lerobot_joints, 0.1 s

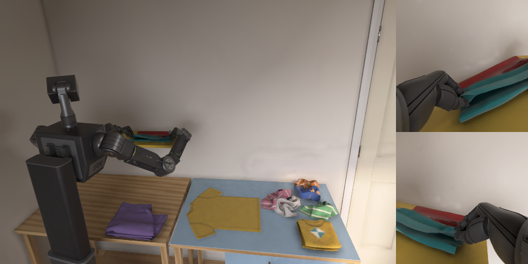R joints 39 29 -13 73 85 -53 -13, 669 -213 1203, 20 71 -67, 89 15 43, 0, tips 12 31 105, 18 41 105, 4 41 107, -11 39 103, -23 40 92. L joints 38 19 -40 106 1 -66 61, 622 50 1202, 46 -31 -83, -89 -16 -43, 0, tips 11 -34 105, 16 -44 106, 3 -43 106, -10 -38 102, -23 -40 92. Torso joints 939. Base. Camera -928 -1002 1906, 87 33 -36, 33 -94 -5
{"right_j1.pos": 39.4, "right_j2.pos": 29.4, "right_j3.pos": -12.7, "right_j4.pos": 72.6, "right_j5.pos": 85.1, "right_j6.pos": -53.0, "right_j7.pos": -13.3, "right_grip.pos": 0, "right_thumb_x.pos": 11.9, "right_thumb_y.pos": 30.8, "right_thumb_z.pos": 105.4, "right_index_x.pos": 18.2, "right_index_y.pos": 41.3, "right_index_z.pos": 105.2, "right_middle_x.pos": 3.7, "right_middle_y.pos": 41.1, "right_middle_z.pos": 107.3, "right_ring_x.pos": -10.8, "right_ring_y.pos": 38.5, "right_ring_z.pos": 102.6, "right_little_x.pos": -23.4, "right_little_y.pos": 39.7, "right_little_z.pos": 91.7, "left_j1.pos": 37.7, "left_j2.pos": 18.8, "left_j3.pos": -39.8, "left_j4.pos": 105.6, "left_j5.pos": 1.4, "left_j6.pos": -66.4, "left_j7.pos": 60.7, "left_grip.pos": 0, "left_thumb_x.pos": 11.4, "left_thumb_y.pos": -33.8, "left_thumb_z.pos": 105.3, "left_index_x.pos": 15.7, "left_index_y.pos": -43.8, "left_index_z.pos": 105.8, "left_middle_x.pos": 3.4, "left_middle_y.pos": -42.9, "left_middle_z.pos": 106.2, "left_ring_x.pos": -10.4, "left_ring_y.pos": -38.5, "left_ring_z.pos": 102.5, "left_little_x.pos": -23.3, "left_little_y.pos": -39.9, "left_little_z.pos": 91.9, "t1.pos": 938.7, "forward.pos": 0.0, "left.pos": 0.0, "turn_left.pos": 0.0}

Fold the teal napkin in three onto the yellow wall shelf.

{"right_j1.pos": 38.4, "right_j2.pos": 30.1, "right_j3.pos": -12.7, "right_j4.pos": 74.1, "right_j5.pos": 84.8, "right_j6.pos": -53.2, "right_j7.pos": -11.9, "right_grip.pos": 0, "right_thumb_x.pos": 13.9, "right_thumb_y.pos": 51.1, "right_thumb_z.pos": 97.7, "right_index_x.pos": 17.1, "right_index_y.pos": 32.2, "right_index_z.pos": 101.9, "right_middle_x.pos": 3.9, "right_middle_y.pos": 33.8, "right_middle_z.pos": 103.4, "right_ring_x.pos": -10.8, "right_ring_y.pos": 38.4, "right_ring_z.pos": 102.6, "right_little_x.pos": -23.4, "right_little_y.pos": 40.2, "right_little_z.pos": 91.6, "left_j1.pos": 37.5, "left_j2.pos": 18.7, "left_j3.pos": -40.1, "left_j4.pos": 106.3, "left_j5.pos": 1.5, "left_j6.pos": -68.1, "left_j7.pos": 60.6, "left_grip.pos": 0, "left_thumb_x.pos": 14.5, "left_thumb_y.pos": -52.9, "left_thumb_z.pos": 97.8, "left_index_x.pos": 16.7, "left_index_y.pos": -33.0, "left_index_z.pos": 101.6, "left_middle_x.pos": 3.7, "left_middle_y.pos": -37.2, "left_middle_z.pos": 103.3, "left_ring_x.pos": -10.4, "left_ring_y.pos": -39.2, "left_ring_z.pos": 102.4, "left_little_x.pos": -23.3, "left_little_y.pos": -39.9, "left_little_z.pos": 91.9, "t1.pos": 938.7, "forward.pos": 0.0, "left.pos": 0.0, "turn_left.pos": 0.0}
